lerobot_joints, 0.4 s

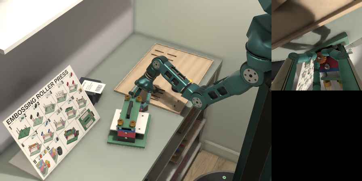R joints 66 32 79 21 -88 -122, 422 -386 38, 67 42 -61, 6 79 61, 20, tips 0 -9 146, 20 12 151, -19 11 151. Torso joints 597. Base. Camera 963 876 1303, -30 -70 -65, -92 39 1
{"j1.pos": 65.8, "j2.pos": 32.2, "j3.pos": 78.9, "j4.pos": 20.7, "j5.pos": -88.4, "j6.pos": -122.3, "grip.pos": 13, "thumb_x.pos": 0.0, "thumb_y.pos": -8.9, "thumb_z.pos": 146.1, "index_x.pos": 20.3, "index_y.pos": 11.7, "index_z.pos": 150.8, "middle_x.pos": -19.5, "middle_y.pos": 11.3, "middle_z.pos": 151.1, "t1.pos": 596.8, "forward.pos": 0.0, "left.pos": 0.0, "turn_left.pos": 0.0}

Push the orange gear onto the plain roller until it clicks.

{"j1.pos": 64.6, "j2.pos": 31.2, "j3.pos": 80.8, "j4.pos": 20.3, "j5.pos": -88.8, "j6.pos": -121.0, "grip.pos": 3, "thumb_x.pos": 0.0, "thumb_y.pos": -8.9, "thumb_z.pos": 146.2, "index_x.pos": 1.5, "index_y.pos": 1.4, "index_z.pos": 141.5, "middle_x.pos": -1.0, "middle_y.pos": 0.7, "middle_z.pos": 141.2, "t1.pos": 596.8, "forward.pos": 0.0, "left.pos": 0.0, "turn_left.pos": 0.0}
